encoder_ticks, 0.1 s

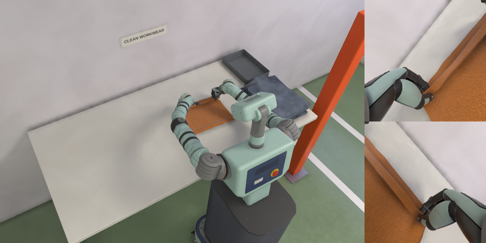R joints 56 29 -18 68 52 -84 44, 682 -230 23, -1 0 -100, 100 4 -1, 0, tips 14 35 103, 18 49 105, 4 47 104. L joints 93 20 -91 47 83 -53 66, 694 18 23, -1 0 -100, -99 14 1, 2, tips 14 -35 102, 18 -50 105, 3 -50 105. Torso joints 213. Base. Camera -558 770 1554, 57 -34 -75, -49 -87 3
2685,2374,1842,2825,2637,1090,2545,0,14,35,103,18,49,105,4,47,104,3106,2277,1011,2579,2997,1444,2802,2,14,-35,102,18,-50,105,3,-50,105,213,0,0,2048

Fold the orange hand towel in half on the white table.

2686,2374,1842,2822,2636,1092,2544,0,15,48,97,17,38,100,4,43,102,3106,2273,1012,2571,2998,1445,2797,0,15,-47,97,17,-39,100,3,-45,102,213,0,0,2048
